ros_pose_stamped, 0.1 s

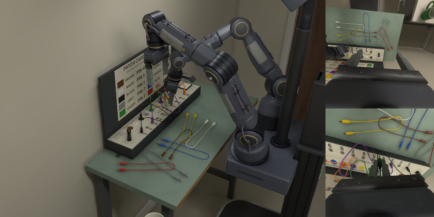R 516 32 169, 12 4 -99, -34 94 -1, 11. L 434 282 433, -7 -1 -100, 1 100 -1, 100. Base. Camera -248 1397 1110, 43 -73 -53, -86 -51 0
right_pose: {position: {x: 0.5156, y: 0.0323, z: 0.1689}, orientation: {x: -0.174, y: 0.983, z: 0.007, w: 0.061}}
right_gripper: {position: 0.0109}
left_pose: {position: {x: 0.4342, y: 0.2819, z: 0.4334}, orientation: {x: -0.005, y: -0.999, z: 0.003, w: 0.033}}
left_gripper: {position: 0.1003}
base: {forward: 0.0000, left: 0.0000, turn_left: 0.000}

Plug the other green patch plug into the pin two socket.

right_pose: {position: {x: 0.5382, y: 0.0849, z: 0.1866}, orientation: {x: -0.130, y: 0.980, z: 0.016, w: 0.149}}
right_gripper: {position: 0.0003}
left_pose: {position: {x: 0.4342, y: 0.2821, z: 0.4334}, orientation: {x: -0.005, y: -0.999, z: 0.003, w: 0.033}}
base: {forward: 0.0001, left: 0.0000, turn_left: 0.000}
